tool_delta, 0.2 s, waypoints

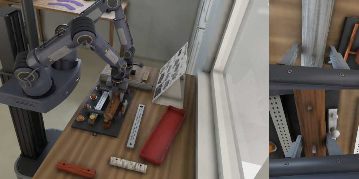R -26 839 1062, 0 100 -1, 98 0 -22, 50. L 29 896 1324, 0 100 0, -21 -1 -98, 68. Base. Camera 910, 6 58 81, 100 -9 0

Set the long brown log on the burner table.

R498500478500500500490 L500499488500500500500 B500500500
